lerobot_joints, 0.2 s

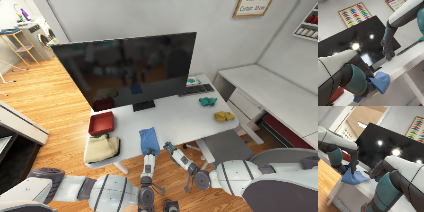R joints 32 59 -100 115 -86 -50 126, 356 -100 301, 57 40 -72, 59 41 69, 79, tips 21 8 153, 30 108 155, 6 108 155. L joints 36 35 -111 110 -66 -94 111, 366 22 292, 75 -6 -66, -66 6 -75, 0, tips 21 -49 153, 30 -69 156, 6 -66 154. Torso joints 569. Base. Head -5 48. Camera 104 -7 1073, 67 -6 -74, -9 -100 0
{"right_j1.pos": 32.5, "right_j2.pos": 58.5, "right_j3.pos": -99.5, "right_j4.pos": 115.4, "right_j5.pos": -85.9, "right_j6.pos": -50.2, "right_j7.pos": 126.0, "right_grip.pos": 67, "right_thumb_x.pos": 21.1, "right_thumb_y.pos": 8.3, "right_thumb_z.pos": 153.3, "right_index_x.pos": 30.2, "right_index_y.pos": 107.7, "right_index_z.pos": 154.6, "right_middle_x.pos": 5.9, "right_middle_y.pos": 108.1, "right_middle_z.pos": 154.6, "left_j1.pos": 35.9, "left_j2.pos": 35.1, "left_j3.pos": -110.6, "left_j4.pos": 110.4, "left_j5.pos": -65.8, "left_j6.pos": -94.3, "left_j7.pos": 110.8, "left_grip.pos": 0, "left_thumb_x.pos": 20.8, "left_thumb_y.pos": -49.3, "left_thumb_z.pos": 153.0, "left_index_x.pos": 29.7, "left_index_y.pos": -68.5, "left_index_z.pos": 155.5, "left_middle_x.pos": 5.8, "left_middle_y.pos": -66.2, "left_middle_z.pos": 154.1, "t1.pos": 569.3, "forward.pos": 0.0, "left.pos": 0.0, "turn_left.pos": 0.0, "pan.pos": -5.0, "tilt.pos": 47.9}

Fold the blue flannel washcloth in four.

{"right_j1.pos": 32.5, "right_j2.pos": 58.5, "right_j3.pos": -99.5, "right_j4.pos": 115.4, "right_j5.pos": -85.9, "right_j6.pos": -50.2, "right_j7.pos": 126.0, "right_grip.pos": 67, "right_thumb_x.pos": 21.1, "right_thumb_y.pos": 8.0, "right_thumb_z.pos": 153.3, "right_index_x.pos": 30.2, "right_index_y.pos": 107.4, "right_index_z.pos": 154.6, "right_middle_x.pos": 5.9, "right_middle_y.pos": 108.2, "right_middle_z.pos": 154.6, "left_j1.pos": 36.1, "left_j2.pos": 35.1, "left_j3.pos": -110.4, "left_j4.pos": 110.1, "left_j5.pos": -65.7, "left_j6.pos": -94.0, "left_j7.pos": 111.1, "left_grip.pos": 2, "left_thumb_x.pos": 21.8, "left_thumb_y.pos": -45.6, "left_thumb_z.pos": 153.0, "left_index_x.pos": 30.0, "left_index_y.pos": -70.8, "left_index_z.pos": 153.3, "left_middle_x.pos": 5.8, "left_middle_y.pos": -71.3, "left_middle_z.pos": 154.1, "t1.pos": 569.3, "forward.pos": -0.1, "left.pos": 0.0, "turn_left.pos": 0.0, "pan.pos": -4.9, "tilt.pos": 47.9}
